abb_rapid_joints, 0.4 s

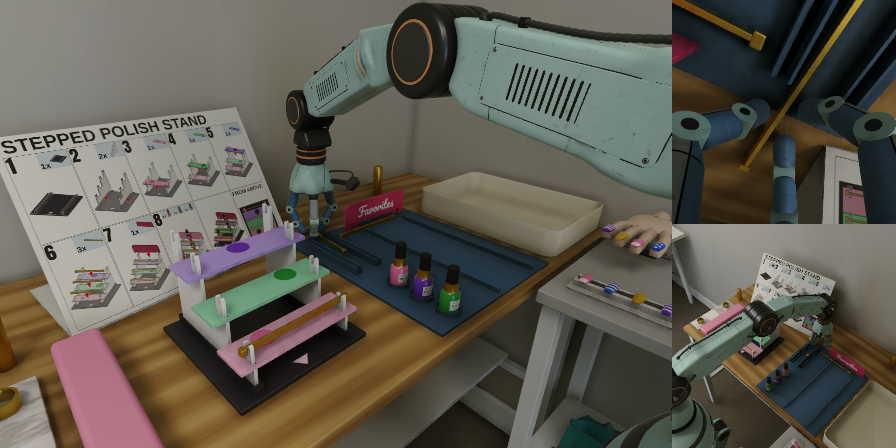R joints 2 62 42 0 65 -96, 664 -21 24, 1 -1 -100, -7 100 -1, 25, tips 0 -21 147, 18 10 147, -17 10 146. Torso joints 222. Base. Camera -47 385 393, 77 -50 -40, -54 -84 1
MoveAbsJ [1.6,62.4,41.9,-0.1,65.4,-95.8], vmax, fine, tool0;
g_MoveTo 25.0;
Set_thumb [0.0,-20.6,146.6];
Set_index [17.7,10.5,146.8];
Set_middle [-17.5,10.3,146.4];
Set_torso [221.9];
Set_base [0.0,0.0,0.0];

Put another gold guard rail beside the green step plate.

MoveAbsJ [1.6,62.6,42.1,-0.1,64.8,-95.7], vmax, fine, tool0;
g_MoveTo 16.3;
Set_thumb [0.0,-15.6,146.6];
Set_index [13.7,7.2,146.6];
Set_middle [-13.5,8.3,146.4];
